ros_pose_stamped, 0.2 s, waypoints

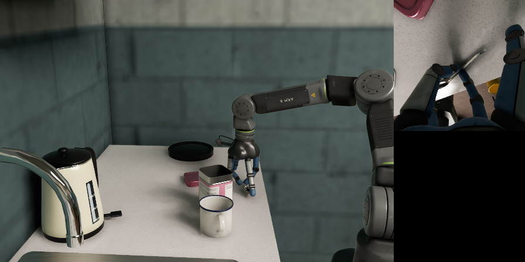R 456 -208 15, 0 0 -100, -81 -59 0, 3, tips 0 -9 146, 103 0 138, 0 10 146, -104 0 138. Camera 65 935 555, 42 -86 -29, -90 -44 0
pose: {position: {x: 0.4562, y: -0.2082, z: 0.0147}, orientation: {x: -0.892, y: 0.451, z: 0.000, w: 0.001}}
gripper: {position: 0.0031}
thumb: {thumb_x: 0.0000, thumb_y: -0.0094, thumb_z: 0.1463}
index: {index_x: 0.1028, index_y: 0.0001, index_z: 0.1380}
middle: {middle_x: -0.0001, middle_y: 0.0097, middle_z: 0.1463}
ring: {ring_x: -0.1037, ring_y: 0.0001, ring_z: 0.1380}

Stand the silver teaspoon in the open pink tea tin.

pose: {position: {x: 0.4558, y: -0.2073, z: 0.0267}, orientation: {x: -0.892, y: 0.451, z: 0.000, w: 0.001}}
gripper: {position: 0.0000}
thumb: {thumb_x: 0.0000, thumb_y: -0.0066, thumb_z: 0.1452}
index: {index_x: 0.1006, index_y: 0.0001, index_z: 0.1396}
middle: {middle_x: -0.0001, middle_y: 0.0046, middle_z: 0.1436}
ring: {ring_x: -0.1056, ring_y: 0.0001, ring_z: 0.1364}
